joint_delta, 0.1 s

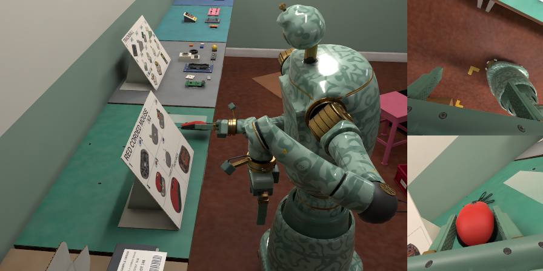R joints -7 18 -27 130 -55 -50 -74, 473 -202 50, 99 -14 -1, -14 -90 -41, 61. L joints 143 97 -106 126 160 -147 91, 339 441 197, 0 0 -100, 0 -100 0, 110. Torso joints 227. Base. Camera 502 1223 903, -3 -85 -53, -100 4 -1

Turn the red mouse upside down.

R468441542516507566664487 B500500500
